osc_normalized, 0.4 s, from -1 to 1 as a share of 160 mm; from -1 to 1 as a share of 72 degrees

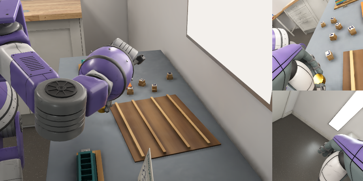R 355 -9 281, 0 0 -100, 100 0 0, 96, tips 15 -12 123, 21 106 124, 4 106 125, -13 107 122. L 18 424 56, 0 1 -100, 77 64 1, 19, tips 16 -31 123, 23 -65 125, 6 -65 125, -10 -43 56. Base. Camera 904 380 532, -89 15 -43, 18 98 -3

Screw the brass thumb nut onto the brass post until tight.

[0.000, 0.000, 0.000, 0.000, 0.000, 0.000, -1.00, 0.000, 0.000, 0.000, 0.000, 0.000, 0.000, 0.000, 0.000, 0.000, 0.000, 0.000, 0.000, -0.154, -0.052, 0.050, 0.000, 0.000, 0.000, 0.90, 0.005, -0.007, -0.004, 0.000, 0.008, 0.000, 0.001, 0.007, -0.002, 0.000, 0.000, 0.000, 0.000, 0.000, 0.000]
